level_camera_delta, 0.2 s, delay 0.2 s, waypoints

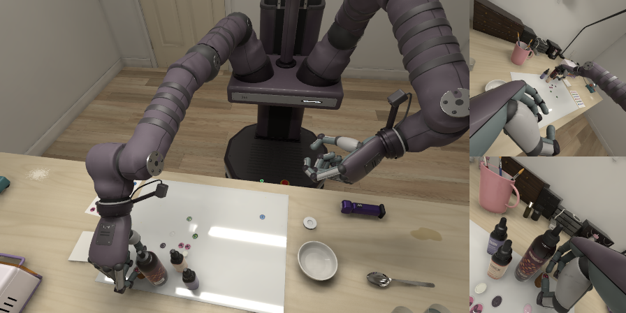R -236 568 193, 6 99 -12, -11 -11 -99, 2, tips 17 29 121, 17 56 122, 7 35 78, -8 32 68, -22 32 61. L 142 421 393, -75 38 54, 47 -27 84, 10, tips 15 -23 121, 16 -61 123, 7 -35 80, -9 -32 70, -22 -32 62. Camera 1338, -3 73 68, 100 4 0

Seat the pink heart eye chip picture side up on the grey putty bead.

R500500500500500500504t500498500i500502500m500500502r500500502l500500501 L501500500500500500501t500500500i500500500m500500500r500500500l500500500
